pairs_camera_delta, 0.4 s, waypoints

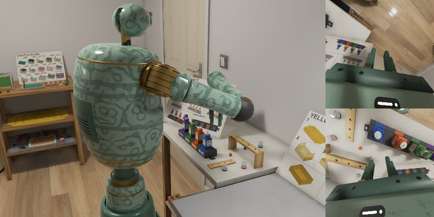R 253 68 1440, 4 94 35, -81 -18 56, 32. L -61 -87 1805, 3 95 32, -70 -21 69, 24. Base. Camera 691, -3 -94 -33

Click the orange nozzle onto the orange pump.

R: position x=+69 y=+109 z=-29 rotation rx=+0.2 ry=+16.7 rz=+6.1 | L: position x=+0 y=+0 z=+0 | base forward=+0 left=+0 turn_left=+0.0
